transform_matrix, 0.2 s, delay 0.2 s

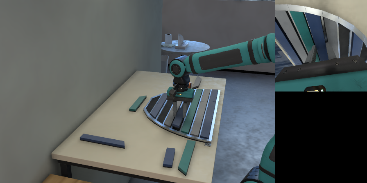R 442 -99 844, -1 0 -100, 99 14 -1, 32. Camera 70 1096 1449, 41 -84 -37, -90 -44 -1
matrix: -0.139 0.990 -0.010 0.442 0.990 0.139 -0.005 -0.099 -0.004 -0.010 -1.000 0.844; gripper: 0.032

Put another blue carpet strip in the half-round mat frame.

matrix: -0.139 0.990 -0.010 0.441 0.990 0.139 -0.008 -0.099 -0.007 -0.011 -1.000 0.830; gripper: 0.000
